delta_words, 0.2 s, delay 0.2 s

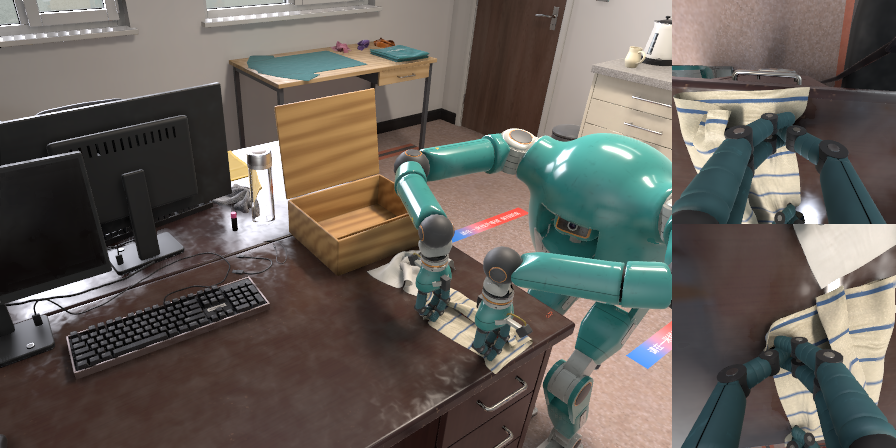R 231 794 932, 6 100 4, 82 -8 56, 0, tips 0 -2 143, 12 -2 145, -12 -2 145. L 333 795 809, 5 100 4, -83 6 -56, 0, tips 0 -1 143, 12 3 144, -12 3 144. Base. Camera 810, 0 51 86, 100 -1 0

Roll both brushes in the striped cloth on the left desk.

R right 2 up 12 away 2 tipnear 2 tipleft 3 open 1t500524484i500481488m500481488 L right 2 up 13 away 1 tipnear 2 tipleft 3t500478485i500517489m500518489
